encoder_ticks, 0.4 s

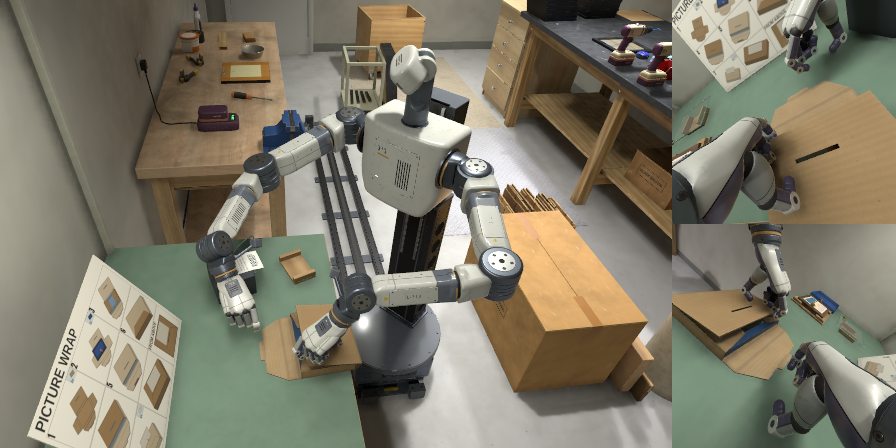R joints 79 15 -81 44 116 -59 -49, 695 -18 911, -8 18 -98, 37 92 14, 30, tips 16 16 107, 16 78 107, 6 43 74, -10 40 66, -22 39 59. L joints 84 42 -90 87 74 -56 23, 645 175 910, -8 4 -100, -90 43 9, 32, tips 16 -15 107, 16 -80 107, 7 -44 74, -10 -40 66, -21 -39 60. Torso joints 667. Camera 1154 628 1900, -59 -49 -64, -66 75 4
2947,2214,1130,2553,3370,1379,1494,30,16,16,107,16,78,107,6,43,74,-10,40,66,-22,39,59,3004,2527,1021,3033,2890,1416,2309,32,16,-15,107,16,-80,107,7,-44,74,-10,-40,66,-21,-39,60,667

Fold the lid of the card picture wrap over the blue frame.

2948,2205,1130,2539,3370,1376,1490,30,16,15,107,16,79,108,6,44,74,-10,40,66,-21,39,59,2992,2540,1020,3039,2882,1437,2305,17,11,-15,107,15,-71,104,7,-43,74,-10,-40,65,-21,-39,60,666
